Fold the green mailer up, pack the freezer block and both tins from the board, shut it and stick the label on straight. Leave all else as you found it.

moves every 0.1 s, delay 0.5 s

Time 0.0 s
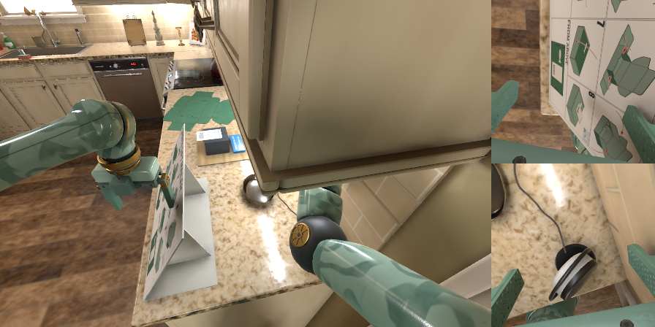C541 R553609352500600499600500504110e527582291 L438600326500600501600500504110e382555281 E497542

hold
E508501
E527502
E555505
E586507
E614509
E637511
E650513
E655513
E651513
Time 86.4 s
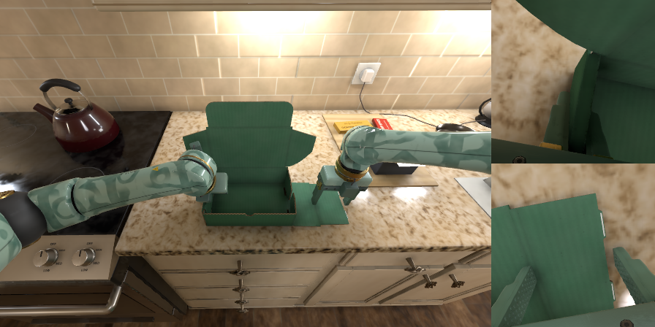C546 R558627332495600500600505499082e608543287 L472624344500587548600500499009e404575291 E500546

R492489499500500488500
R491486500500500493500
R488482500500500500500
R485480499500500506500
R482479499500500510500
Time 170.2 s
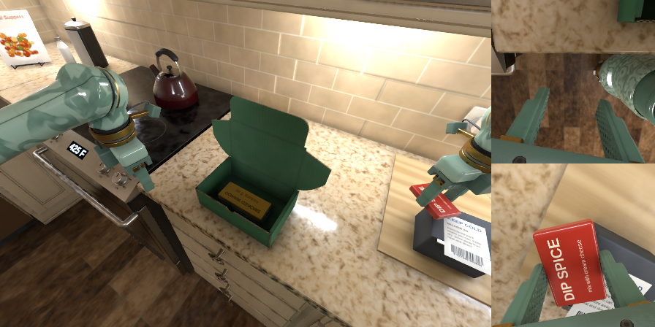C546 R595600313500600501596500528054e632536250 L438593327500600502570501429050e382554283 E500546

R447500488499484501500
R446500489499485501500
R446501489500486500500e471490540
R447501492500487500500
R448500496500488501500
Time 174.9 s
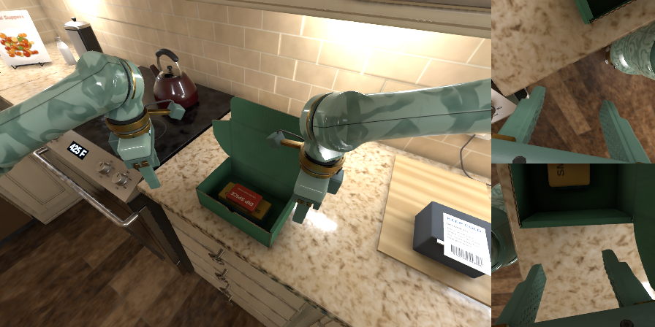C546 R533595308499600501538500593060e605528289 L446589329501600500520500402058e390556290 E500546

hold
hold
hold
hold
hold
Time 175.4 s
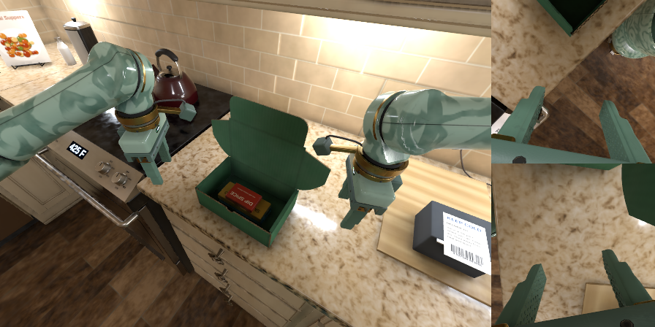C546 R548594305499600500525500597060e616529279 L450588330500600500498500400061e392555292 E500546

B500504496
B499510490
B498518483
B497525475
L498500499 B497531468
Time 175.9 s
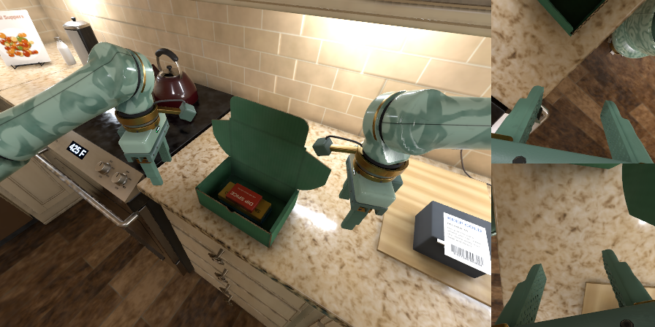C546 R548594305500600500525500597060e616529279 L450588330500600500499500400061e392555292 E500546

B497538463
B496543458
B496547453
B496550451
B496552449
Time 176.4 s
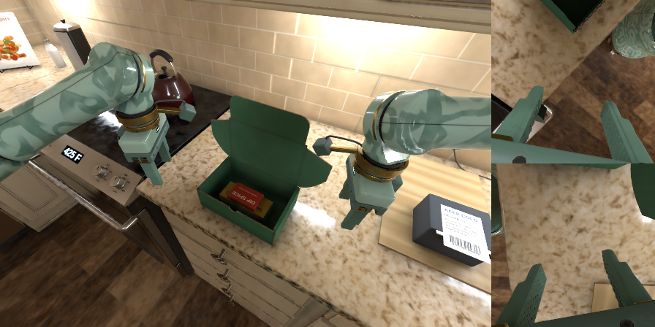C546 R548594305500600500525500597060e614529277 L450588330500600500499500400061e391555293 E500546

B496553448
B496553448
B496552448
B496550451
B496547454
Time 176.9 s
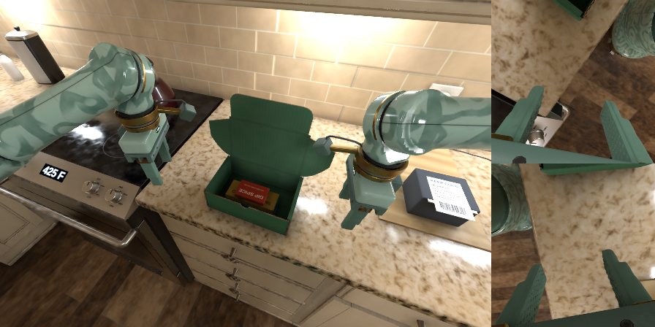C546 R548594305500600500525500597060e614529277 L450588330500600500499500400061e391555294 E500546

B496542459
B496537463
B497531469
R501500500 B498525476
B498517483
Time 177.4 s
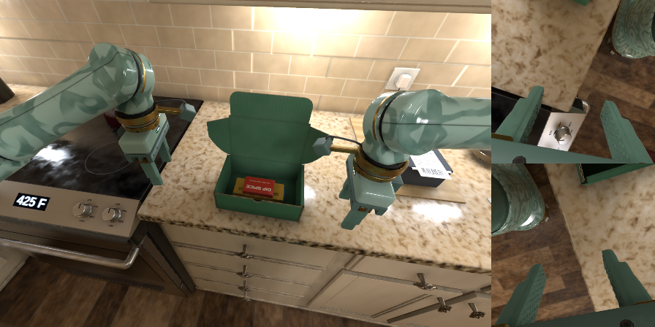C546 R548594305500600500525500597060e616529279 L450588330501600500499500400061e393555292 E500546

B499509490
hold
hold
hold
hold
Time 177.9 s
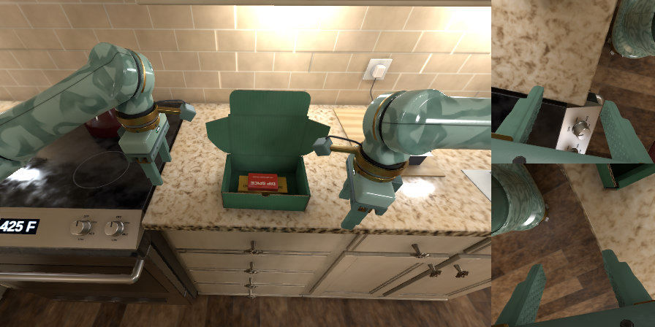C546 R548594305500600500525500597060e616529279 L450588330501600500499500400061e392555292 E500546

R508495516500496502500 L506497517500500497500
R517490534501493504500 L513495536500501494500
R521489540501492505500 L516495544500501493500
R519489540501492505500 L515495543501500493500e530507514
R517488539501492505500 L513494542501500492500e534506514
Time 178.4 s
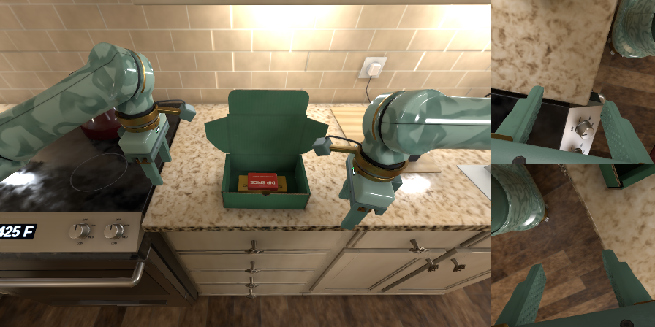C546 R548594305500600500525500597060e615529279 L450588330500600500499500400061e392555292 E500546

R516489539501493505500 L513493542501501492500
R512491541501494505500 L514493543502500493500
R507493542501496504500 L513495540502500494500
R501495543501498504500 L508497524501500496500
R496496544501499504500
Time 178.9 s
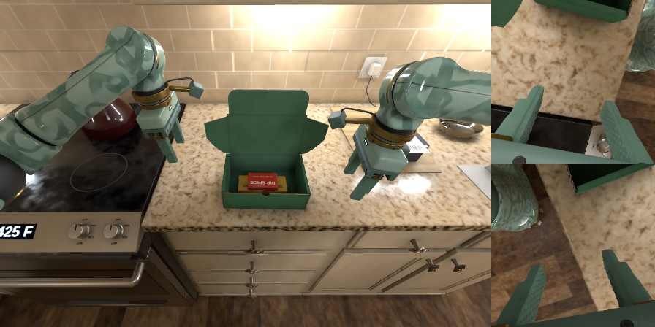C546 R557589324492600500512501599060e617531277 L456585349512599499497499400061e408557299 E500546

R493496544502499504500
R493497541502500504500
R495499526 L500500500501500500500
R498500508
hold
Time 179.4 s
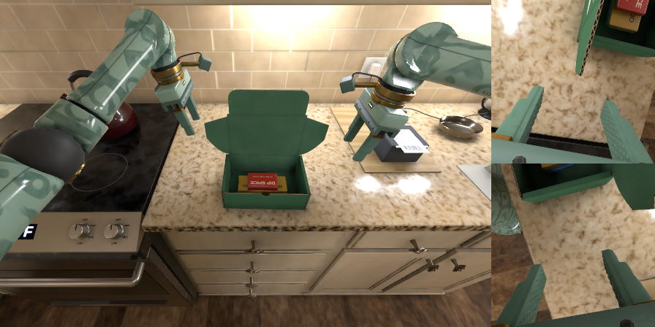C546 R562585347482598499504501600060e608533287 L462583367523597498496499400061e423553305 E500546

hold
hold
hold
R487503501 L512503498
R473506501501499500500 L524507496501499500500
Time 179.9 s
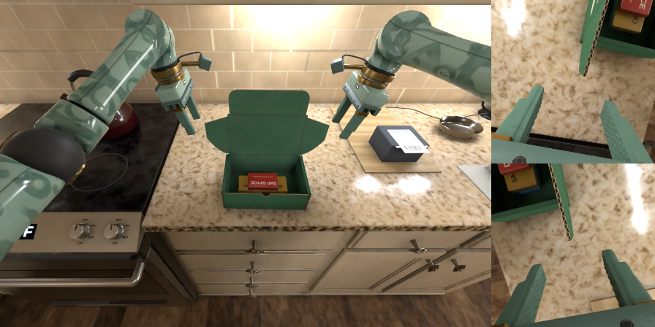C546 R560584361478597500504500600060e599534294 L462583367523597499497500400061e423554304 E500546

R469507501 L527509496
R471507501 L526508497
R482504500 L516504498
hold
R499499499
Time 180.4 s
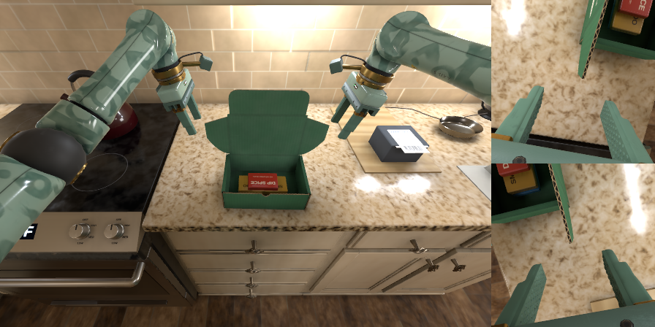C546 R556585362478598501503500600060e597535295 L466584367523597500497500400061e425555305 E500546

R500499499500499500460 L500499499501500500460
R500500499500499500460 L500500499500500500460
R500500500500500500460 L500500499500500500460
R500499500501500500480 L500499499500500500479
R500499499
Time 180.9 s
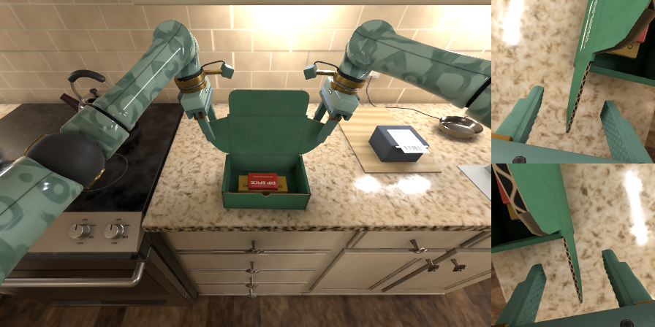C546 R546588362478598501503499600060e593536298 L475587366522597500497501400061e429556305 E500546

hold
L499499500
hold
R500499499500500501500
hold
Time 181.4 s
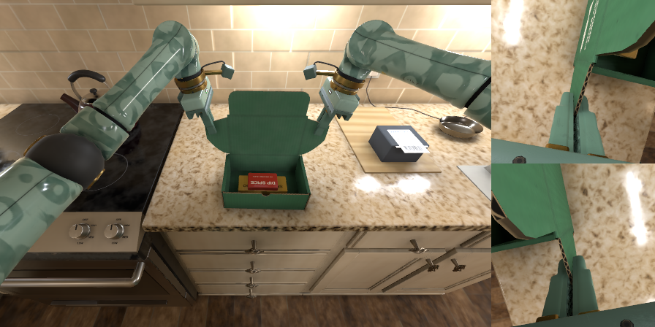C546 R546588362478598502502499600002e593536297 L475587365522597501497501400002e429557305 E500546

hold
R500499497500508501500e505495498 L500499497500492500500
R499499495500515501500 L500499494500484499500
R499499493500517501500 L500500493500482499500
R499499493500518501500 L501500493499483499500
R498499494500518501500 L501500494499482499500e493506497
R498499494500518501500 L502500494499482500500
R497499494500517501500 L502500494499482500500
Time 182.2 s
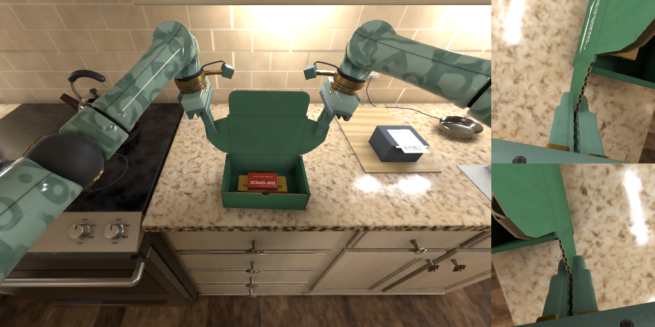C546 R546588361478598504514499599002e595534296 L475587364522597504510502400002e427558304 E500546

R497499494500517501500 L502500494500482500500
R496499494500518501500 L502500494500483500500
R496499495500518500500 L503500495499482500500
R496499495500517500500 L503500495499482500500
R496499495500517501500 L503500495499482500500
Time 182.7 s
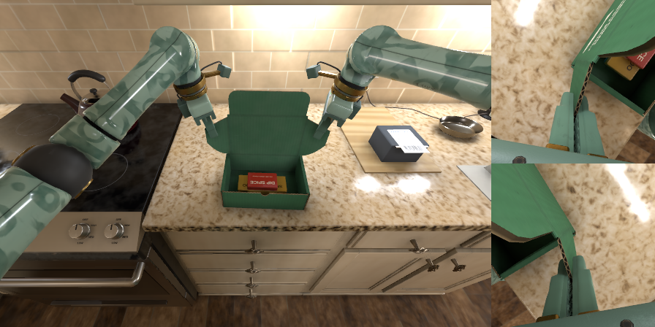C546 R545588358480597511544499590002e599532294 L475587362521597510539502408002e422561303 E500546

R495499495500517501500 L504500495500483500500
R495499496501518500500 L504500495500482500500
R495500496501518500500 L504500495500482500500e502500500
R495500495501517501500 L504500496501482499500
R495500495502517501500e497490500 L504501496501482499500e501501500
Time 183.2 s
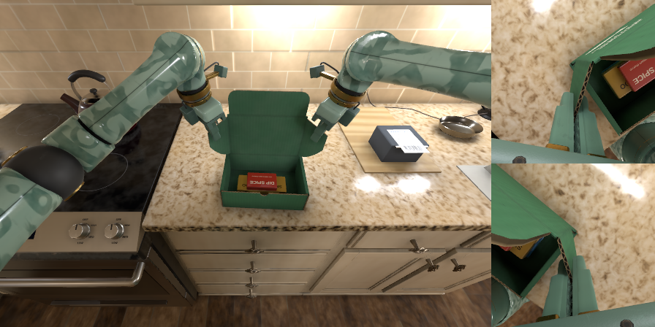C546 R543588356484597517571499570002e600529292 L477587359517597517568501427002e420560302 E500546

R494500496502517501500 L504501496501483499500e501497502
R494500496502518501500 L504501496501482499500e502495502
R494500496503518501500 L504501496502482499500
R494501496503517501500 L504501496503483499500
R494501496504517502500 L505502496503483499500
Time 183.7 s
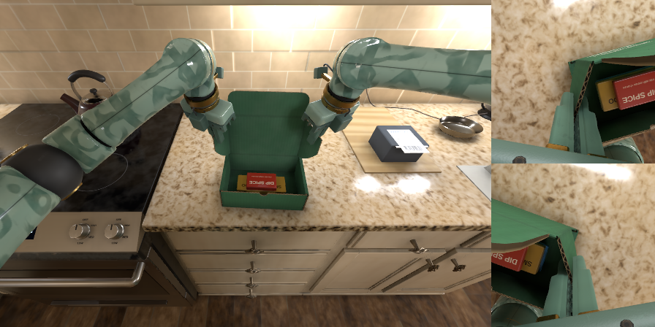C546 R540588353490597523591499542002e599525293 L480588357511597524589502454002e420560303 E500546

R495502495505516502500 L505502495505483498500
R496503494507514502500 L504504494507485498500
R497505492510511502500 L502506493510489498500
R498507490514508501500 L501508491513492498500
R499509489516505501500 L500509489515495499500
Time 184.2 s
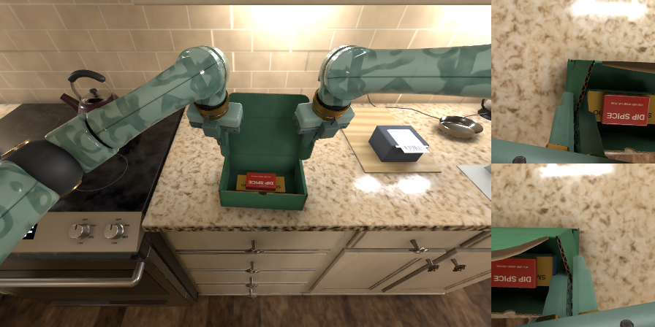C546 R537588352498595531600499509002e596520293 L483588354504595531599501485002e421558303 E500546

R500510489515502501500 L499510489516498500500
R501512489516500500500 L499511490517500500500
R502513489516500500500 L499511490517500500500
R501513490516500500500 L499512491516500501500
R501514491516499500500 L499512492517500501500
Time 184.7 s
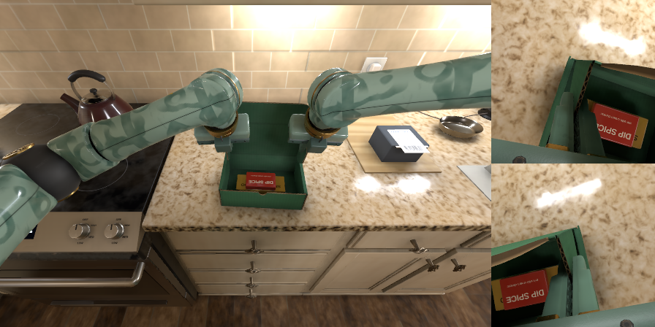C546 R535591348504586551599502489002e596520293 L485591351499586551600497507002e418562301 E500546

R501515492516499499500e502538503 L499513493517501501500
R502515493516499499500e506546499 L499513495516501501500
R502516493516499499500e506547496 L499513495516501501500
R502515494514499499500e503541494 L499512495515501501500
R502510495508499499500 L499507497509501501500
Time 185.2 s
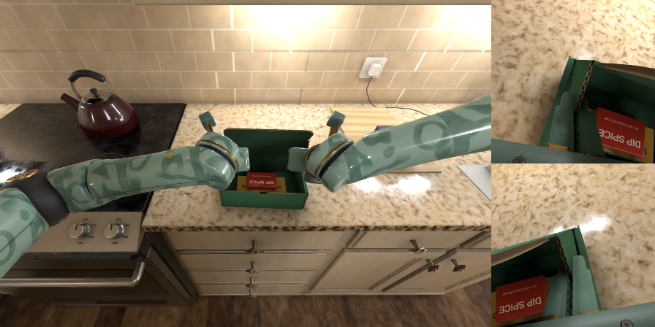C546 R535597343504564576599505491002e597530295 L485597345500565576600494505002e413573296 E500546

R501505497502500500500
hold
hold
R502498500493500500500e507494497 L499495502493499500500
R502493502486499500500e510487495 L499490504487500500500
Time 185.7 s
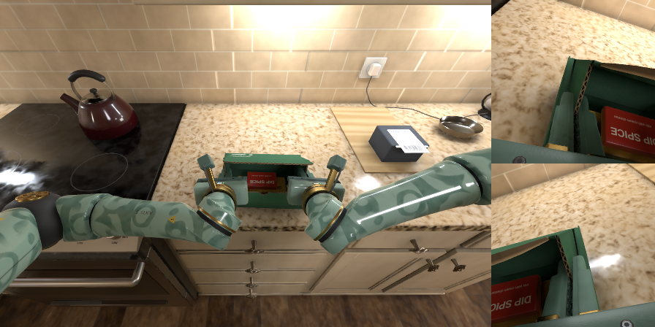C546 R535604340503537593600504495002e598551294 L484604343501538593600496501002e412579292 E500546

R502492503485499500500e510482496 L500488505486500500500
R502492504485499500500 L500488505486500501500
R501491504485500500500 L499488505487500501500
R501491503487500501511 L499489504488500500511
R501494501492500501500 L500492502493499500500
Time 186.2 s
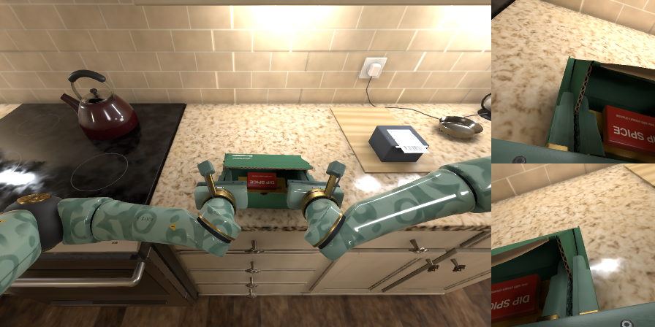C546 R535602341504546589600503495002e600548293 L484603343501546589600497500002e411576293 E500546

L500496500
hold
R500500500500499500512 L500499499501500500512
hold
R500498498 L501498498
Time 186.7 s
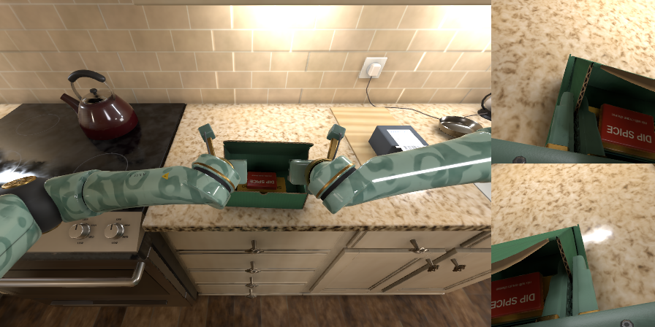C546 R536598342503565576600502494014e602538292 L484597345501566576600498500014e412571296 E500546

R500490489 L500491490
R499482480 L499483480
R499479476e501486498 L499479476
R503481478e504484496 L497480478
R521488486500500499500e520492483 L479488486499501501500
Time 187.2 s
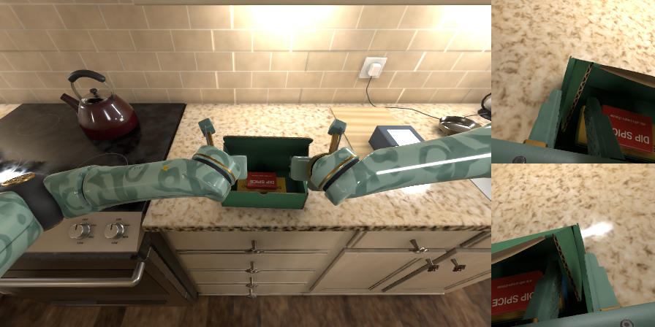C546 R536597342502566575600502495025e603538291 L484597345501565576600498501026e412571296 E500546

R539495494499499498500 L461496495
R544498499498497498500 L455498498498501500500
R540500503498494497510 L460498499496501498505
R527505513497487494500 L473497502491499491500
R513508523496481492508 L487496504487496485504
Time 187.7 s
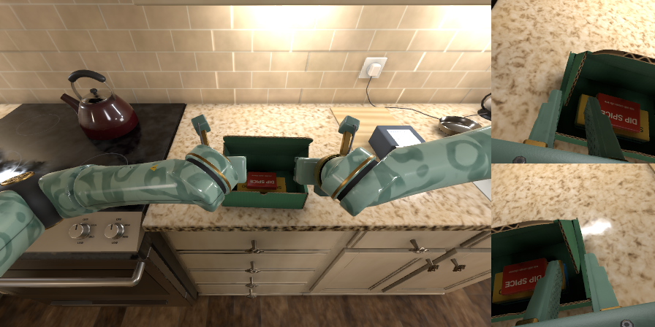C546 R537588332502566575600502496025e608532287 L482588335501565576600498500026e409569296 E500546

R504509530496477491500 L495494505484495481500
R500510532496475490509e495492506 L500493505483495479504
R499510531495474490500 L502492505483495478500
R499510531495474490510 L501492505483495478505
R499511532495474490500 L501492505483495479500
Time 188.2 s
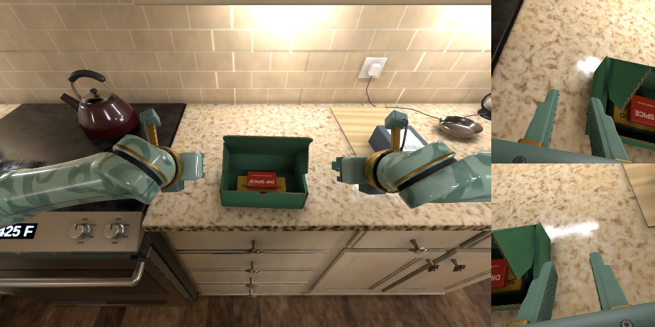C546 R556589336496569572599495511044e624534269 L463586335508572569599489501035e389565286 E500546

R500511532495474490509 L502490505483495478504
R501510531496474490500 L502490505484495478500
R501510531496473489509 L502489505483495478503
R501509532496474489500 L504489504483495478500
R501510531495474489509 L507489503483495479500
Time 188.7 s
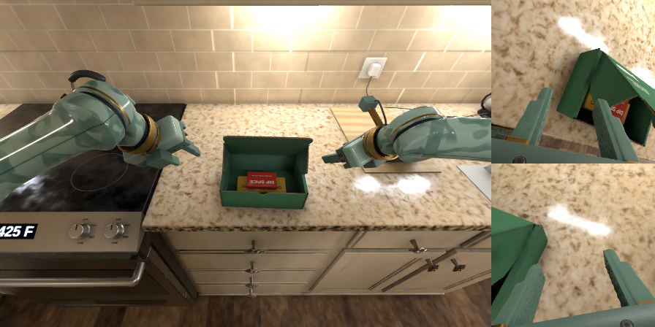C546 R557597355476579556577480561063e619530275 L463582338537583542584451522044e384562282 E500546

R502511531495474489500 L510489502483495479500
R502510528496476491500 L512489502483495478505
R501506516498485495500 L513489501483496478500
L513488501483496478500
L513487501483495479500
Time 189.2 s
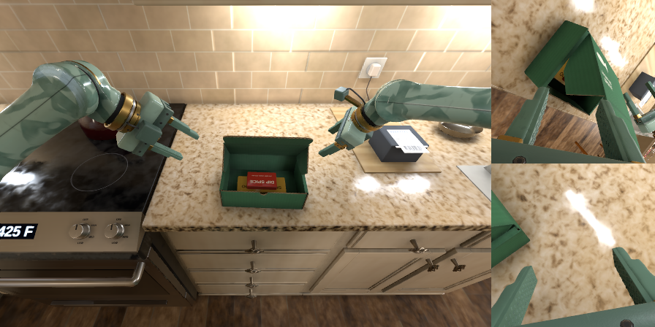C546 R558602371470588537539476589090e604534290 L465577340565573523558433546051e382564280 E500546

L513487501483495479504
L512488502483496478500
R500500500500500499500 L510488503484496480500e510520497
L506492502490497488500
R500499499
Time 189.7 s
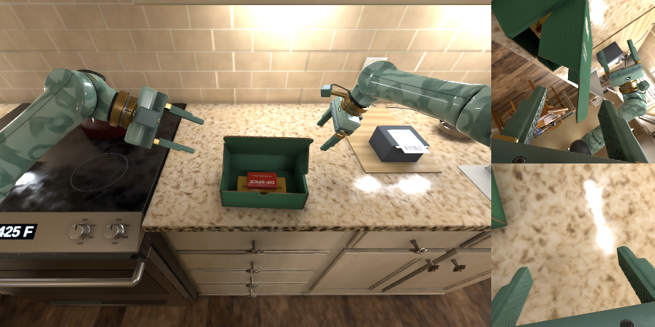C546 R558605380470593523509479597090e591541298 L472570342590543509522438575056e385570280 E500546

hold
hold
hold
hold
hold
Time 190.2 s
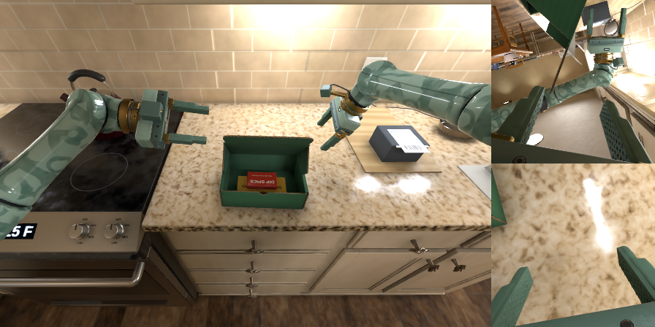C546 R558605380471593523509479597090e591540298 L477565343598518508502453588060e389577278 E500546

L501499498
hold
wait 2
R478503500 L504507492507501499500
R456507500500501500500 L510514486513501499500
R448508500e474499509 L515513488512501500500
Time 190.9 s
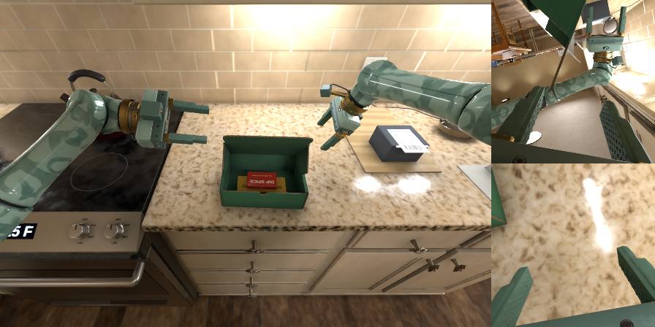C546 R558605380471593523509479597090e591540298 L477565342598518508502453588060e389577278 E500546

R451506500501501500500e473498510 L520509494507501500500
R456504500 L526507499
R459503499 L526505501501500500460
R462500499 L515502501501500500460
R465499498 L504500500500500500460
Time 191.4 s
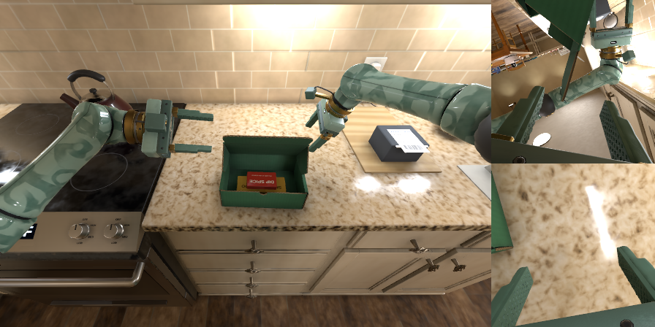C546 R543608380471593523510479597090e584541301 L481570339598517509503441581060e390582275 E500546

R473499496500500500500 L500499499500500500478
R482499496
R492499497
L500499499
hold
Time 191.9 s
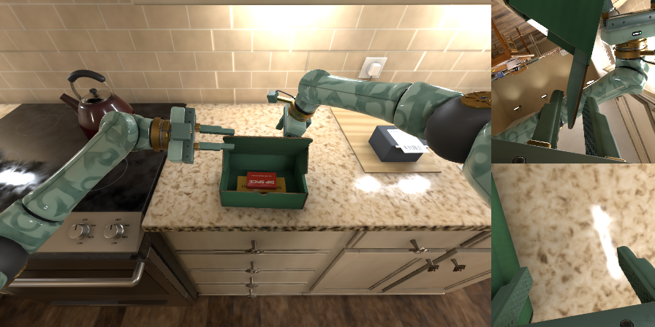C546 R521609380471593524511478597090e570541305 L491573339598516508503439579013e396585278 E500546

hold
hold
hold
L500502496511500499500
L500505494522500499500
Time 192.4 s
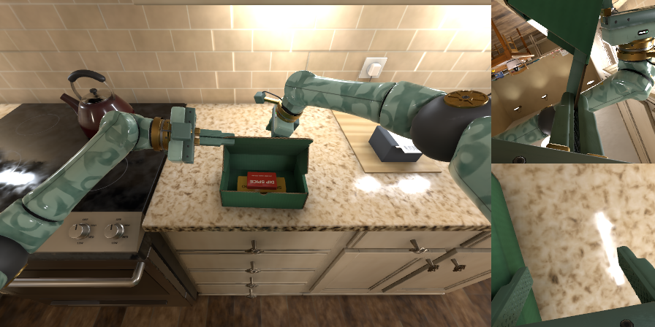C546 R516609379471593524511479597090e567541305 L491573339598517509503439579002e396585278 E500546

L500507493526500499500
L500508494527500498500
L500508495527500498500
L500508496527500498500
L501508497527500498500
L501508498526500499500
L501508499526499499500
